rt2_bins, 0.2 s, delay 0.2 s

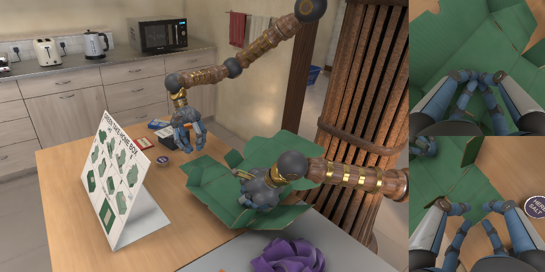R 629 -283 879, -4 47 -88, 7 -88 -47, 44, tips 0 -32 179, 32 0 179, 0 31 179, -32 0 179. L 602 34 819, 4 -53 -84, 7 -84 54, 1, tips 0 13 179, 13 3 178, 1 -8 175, -11 2 178. Base. Camera 1096 554 1487, -46 -74 -50, -85 53 -1

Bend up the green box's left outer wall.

0 128 127 119 128 128 128 198 128 128 128 128 128 128 128 128 128 128 128 128 128 128 128 128 128 128 255 128 128 128 128 128 128 128 128 128 128 128 128 128 128 128
